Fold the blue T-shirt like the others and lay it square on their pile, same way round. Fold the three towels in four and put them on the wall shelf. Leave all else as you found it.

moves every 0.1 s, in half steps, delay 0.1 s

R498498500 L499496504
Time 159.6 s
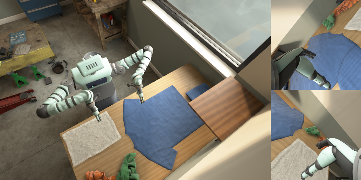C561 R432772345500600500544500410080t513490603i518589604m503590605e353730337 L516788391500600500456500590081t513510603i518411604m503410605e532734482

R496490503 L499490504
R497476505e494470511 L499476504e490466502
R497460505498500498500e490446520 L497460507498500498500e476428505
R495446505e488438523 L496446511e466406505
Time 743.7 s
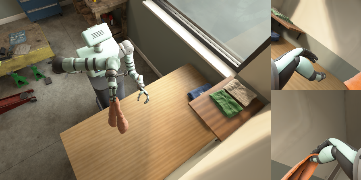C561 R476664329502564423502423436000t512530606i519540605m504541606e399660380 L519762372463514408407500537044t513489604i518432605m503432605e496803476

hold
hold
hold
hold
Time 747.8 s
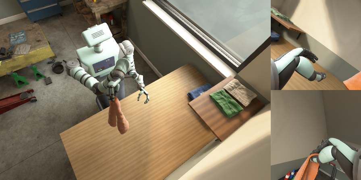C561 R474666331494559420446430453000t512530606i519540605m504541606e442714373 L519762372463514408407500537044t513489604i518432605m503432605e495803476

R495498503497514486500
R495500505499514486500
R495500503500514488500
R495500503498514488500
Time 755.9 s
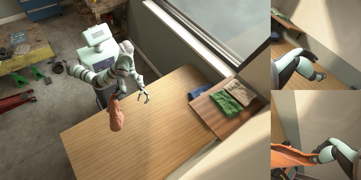C561 R475670334438561452549482415000t512530606i519540605m504541606e444701379 L519762373463514408407500537044t513489604i518432605m503432605e496804476

hold
hold
hold
hold
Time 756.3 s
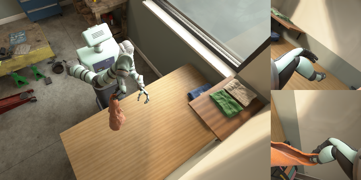C561 R475670334438561452549482415000t512530606i519540605m504541606e444701379 L519762372463514408407500537044t513489604i518432605m503432605e496804476

hold
hold
hold
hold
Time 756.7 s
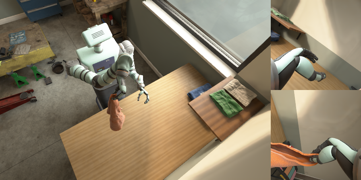C561 R475670334438561452549482415000t512530606i519540605m504541606e444701379 L519762372463514408407500537044t513489604i518432605m503432605e496804476

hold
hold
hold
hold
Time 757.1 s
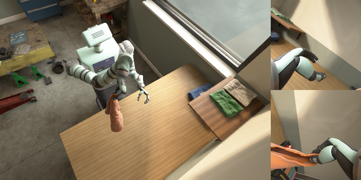C561 R475670334438561452549482415000t512530606i519540605m504541606e444701379 L519762372463514408407500537044t513489604i518432605m503432605e496804476

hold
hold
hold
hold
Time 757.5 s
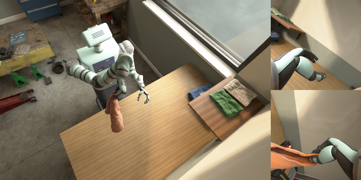C561 R475670334438561452549482415000t512530606i519540605m504541606e444701379 L519762372463514408407500537044t513489604i518432605m503432605e496804476

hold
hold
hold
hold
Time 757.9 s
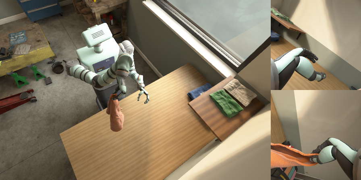C561 R475670334438561452549482415000t512530606i519540605m504541606e444701379 L519762372463514408407500537044t513489604i518432605m503432605e496804476

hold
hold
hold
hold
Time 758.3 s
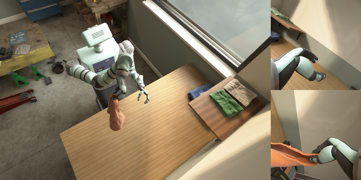C561 R475670334438561452549482415000t512530606i519540605m504541606e444701379 L519762372463514408407500537044t513489604i518432605m503432605e496804476

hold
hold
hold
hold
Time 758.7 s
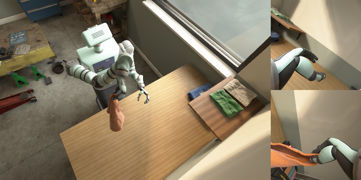C561 R475670334438561452549482415000t512530606i519540605m504541606e444701379 L519762372463514408407500537044t513489604i518432605m503432605e496804476

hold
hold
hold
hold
